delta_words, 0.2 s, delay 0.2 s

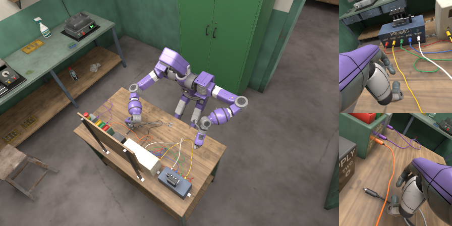R -477 1557 984, -8 99 -9, -73 0 68, 11, tips 17 28 106, 17 65 108, 7 44 74, -10 40 66. L 81 1484 750, -24 97 5, 21 0 98, 9, tips 17 -30 107, 18 -64 108, 6 -44 74, -10 -41 66. Base. Camera 2427, -6 81 58, 100 8 0

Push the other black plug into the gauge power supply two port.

R left 22 down 41 near 28 tipaway 0 close 1t500500500i500500500m500500500r500500500 L right 0 close 1t500500500i500500500m500500500r500500500 B500500500
